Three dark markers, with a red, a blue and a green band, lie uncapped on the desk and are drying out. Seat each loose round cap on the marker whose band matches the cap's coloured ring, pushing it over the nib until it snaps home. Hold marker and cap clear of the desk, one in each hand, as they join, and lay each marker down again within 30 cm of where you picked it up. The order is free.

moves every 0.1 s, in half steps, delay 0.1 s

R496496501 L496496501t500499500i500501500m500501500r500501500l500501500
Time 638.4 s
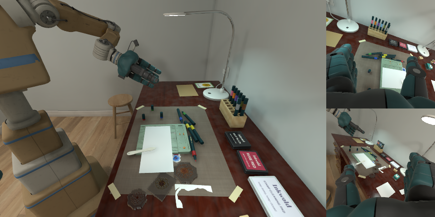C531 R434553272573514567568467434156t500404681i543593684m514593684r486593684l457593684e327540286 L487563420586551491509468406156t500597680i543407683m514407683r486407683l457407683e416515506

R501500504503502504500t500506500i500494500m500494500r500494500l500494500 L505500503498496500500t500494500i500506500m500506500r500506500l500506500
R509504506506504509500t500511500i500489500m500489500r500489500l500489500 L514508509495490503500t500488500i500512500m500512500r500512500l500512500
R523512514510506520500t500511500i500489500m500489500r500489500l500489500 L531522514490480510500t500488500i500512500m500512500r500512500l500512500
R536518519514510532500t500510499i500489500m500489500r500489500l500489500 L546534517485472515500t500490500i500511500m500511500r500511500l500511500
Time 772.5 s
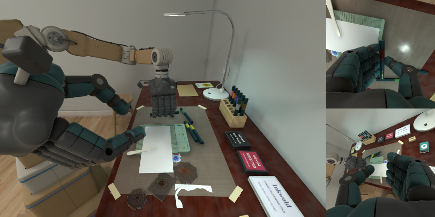C531 R478544305564559549509558419036t500467680i543529683m514529683r486529683l457529683e364537301 L497603407498600491482509598009t500523680i543487683m514487683r486487683l457487683e445546476

L500548543513524495500
L499542525510514498500
L498536509t500480492
L496524501
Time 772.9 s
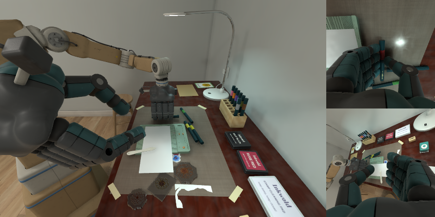C531 R478544305564559549509558419036t500467680i543529683m514529683r486529683l457529683e364537301 L497614416499600500500500600009t500523680i543487683m514487683r486487683l457487683e442551477

L496512501500500498500
L496510501t500478491i500509496m500509496r500509496l500509496
R498498502
hold
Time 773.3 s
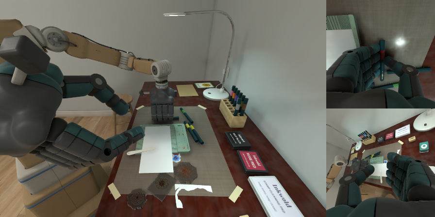C531 R477543305564559549509558419036t500467680i543529683m514529683r486529683l457529683e364537301 L497616415500600500500500600009t500523680i543488683m514488683r486488683l457488683e441554476

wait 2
Lt500484494i500507498m500507498r500507498l500507498
Lt500494498i500502499m500502499r500502499l500502499
Lt500501500i500499500m500499500r500499500l500499500
Lt500501500i500498500m500498500r500498500l500498500
Lt500502500i500498500m500498500r500498500l500498500
Lt500503500i500497500m500497500r500497500l500497500
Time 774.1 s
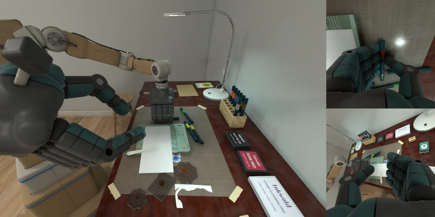C531 R478544305564559549509558419036t500467680i543529683m514529683r486529683l457529683e364536301 L497616415500600500500500600012t500524679i543486683m514486683r486486683l457486683e441554476

Lt500507500i500492500m500492500r500492500l500492500
L496508503t500512501i500487500m500487500r500487500l500487500
Lt500514502i500484501m500484501r500484501l500484501
Lt500514502i500485501m500485501r500485501l500487501
Lt500513502i500489501m500489501r500489501l500495501
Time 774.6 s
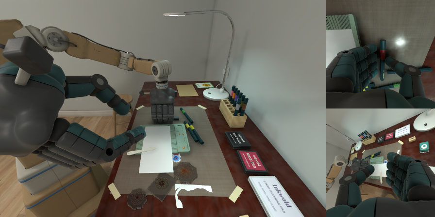C531 R478544305564559549509558419036t500467680i543529683m514529683r486529683l457529683e364536301 L497616415500600500500500600027t500529679i543476682m514476682r486476682l457476682e441554476

L495506503t500503501i500497501m500497501r500497501
L495504503t500492499i500504500m500504500r500504500l500505500
L494502501t500482496i500509499m500509499r500509499l500509499
L494498501t500477493i500511498m500511498r500511498l500511498
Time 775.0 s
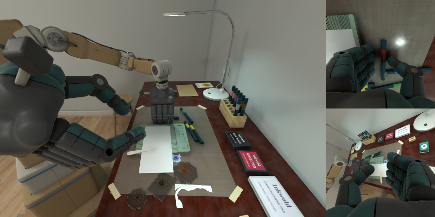C531 R478544305564559549509558419036t500467680i543529683m514529683r486529683l457529683e364536301 L497616415500600500500500600038t500534679i543470683m514470683r486470683l457470683e441554476

L495488503t500481494i500509498m500509498r500509498l500509498
L496476501t500508503i500496501m500496501r500496501l500496501
L498456500
L498442500m500494502r500494502l500494502
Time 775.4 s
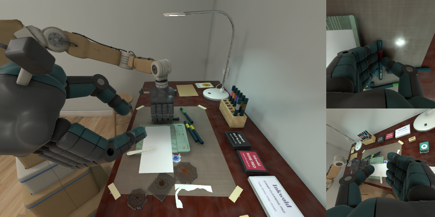C531 R478544305564559549509558419036t500467680i543529683m514529683r486529683l457529683e364537301 L497614415500600500500500600011t500516675i543479682m514479682r486479682l457479682e441552477

L496432501t500508503
L496432501
L496442503
L496458503500500502500
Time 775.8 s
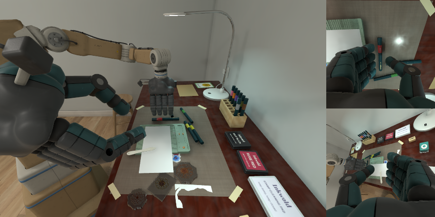C531 R478544305564559549509558419036t500467680i543529683m514529683r486529683l457529683e364537301 L497601415500600500500500600030t500529680i543473683m514473683r486473683l457473683e444541480

L496476503
Lt500501500
hold
hold
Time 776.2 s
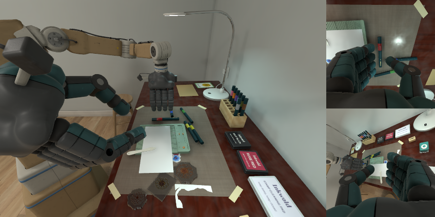C531 R478544305564559549509558419036t500467680i543529683m514529683r486529683l457529683e364537301 L497596415499600500500500600031t500530680i543473683m514473683r486473683l457473683e445537480

R494496501 L496484501
L496470501
L498452502
L498440502
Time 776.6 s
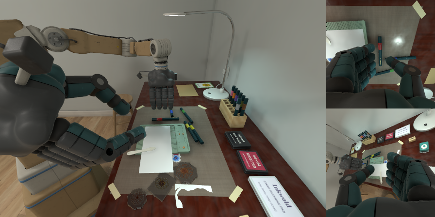C531 R478544305564559549509558419036t500467680i543529683m514529683r486529683l457529683e364537301 L497592415499600500500500600031t500530680i543473683m514473683r486473683l457473683e446535480

L496434503
L495438505
L495452505
L495470503
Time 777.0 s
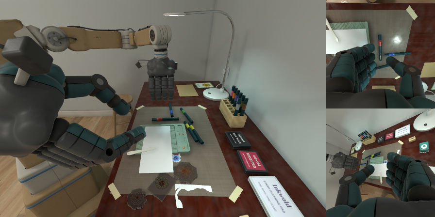C531 R478544305564559549509558419036t500467680i543529683m514529683r486529683l457529683e364537301 L497579415500600500500500600031t500530680i543473683m514473683r486473683l457473683e447523481

L496486503502500500500
hold
hold
hold
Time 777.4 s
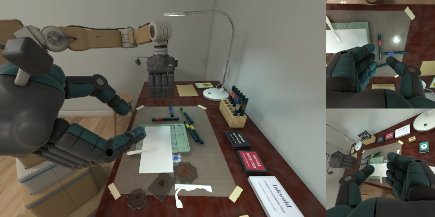C531 R478544305564559549509558419036t500467680i543529683m514529683r486529683l457529683e364537301 L497577415500600501500499600031t500530680i543473683m514473683r486473683l457473683e447523480

hold
L495494503
hold
hold
hold
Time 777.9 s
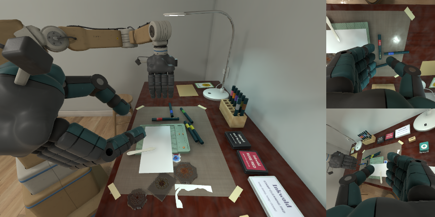C531 R478544305564559549509558419036t500467680i543529683m514529683r486529683l457529683e364537301 L497577415500600501500499600031t500530680i543473683m514473683r486473683l457473683e447523481

hold
hold
hold
hold
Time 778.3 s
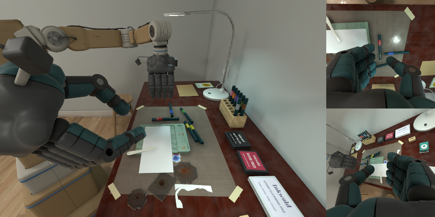C531 R478544305564559549509558419036t500467680i543529683m514529683r486529683l457529683e364537301 L497577415500600501500499600031t500530680i543473683m514473683r486473683l457473683e447523481

hold
hold
hold
hold
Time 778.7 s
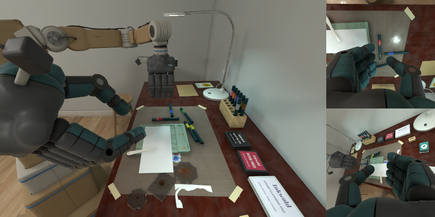C531 R478544305564559549509558419036t500467680i543529683m514529683r486529683l457529683e364537301 L497577415500600501500499600031t500530680i543473683m514473683r486473683l457473683e447523481

done
